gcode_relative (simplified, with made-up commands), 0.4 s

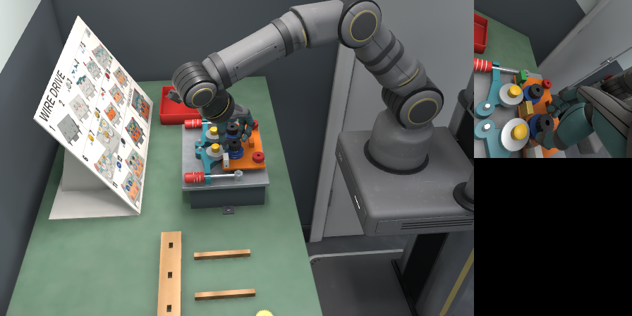R 449 44 946, 1 0 -100, -78 -62 -1, 34, tips 12 16 105, 20 62 105, 6 62 105. Base. Camera 507 832 1583, -6 -75 -66, -100 8 0

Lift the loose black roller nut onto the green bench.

G91 G1 X0.2 Y0.5 Z-2.4 A0.0 B0.0 C0.0 S33.8
